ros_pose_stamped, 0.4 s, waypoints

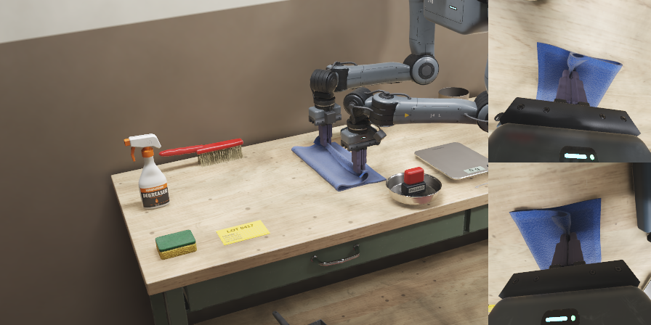R 390 -165 43, 0 0 -100, -98 -19 0, 6. L 355 54 41, 0 0 -100, 98 18 0, 5. Camera 920 1591 843, -13 -90 -42, -98 18 -8
right_pose: {position: {x: 0.3899, y: -0.1654, z: 0.0429}, orientation: {x: 0.772, y: -0.636, z: 0.000, w: 0.002}}
right_gripper: {position: 0.0056}
left_pose: {position: {x: 0.3553, y: 0.0538, z: 0.0410}, orientation: {x: 0.639, y: 0.769, z: -0.003, w: 0.000}}
left_gripper: {position: 0.0047}

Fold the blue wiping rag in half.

right_pose: {position: {x: 0.3763, y: -0.1683, z: 0.0347}, orientation: {x: 0.772, y: -0.636, z: 0.000, w: 0.003}}
right_gripper: {position: 0.0446}
left_pose: {position: {x: 0.3433, y: 0.0521, z: 0.0344}, orientation: {x: 0.639, y: 0.769, z: -0.003, w: -0.001}}
left_gripper: {position: 0.0447}
